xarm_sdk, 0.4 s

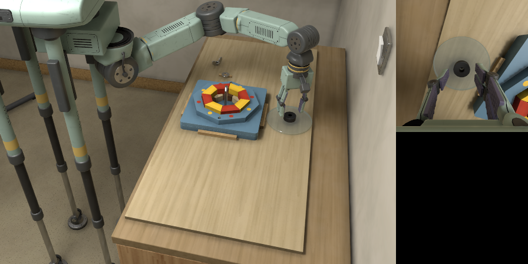R 793 -22 925, 0 0 -100, -97 -26 0, 56. Base. Camera 616 -1156 1771, -8 76 -65, 99 11 0
arm.set_servo_cartesian([793.2, -22.0, 924.7, 179.8, -0.1, -75.2])
arm.set_gripper_position(395)
base.move(0.0, 0.0, 0.0)

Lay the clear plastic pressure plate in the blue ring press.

arm.set_servo_cartesian([793.0, -22.0, 912.1, 180.1, 0.1, -74.9])
base.move(-0.2, 0.0, 0.0)
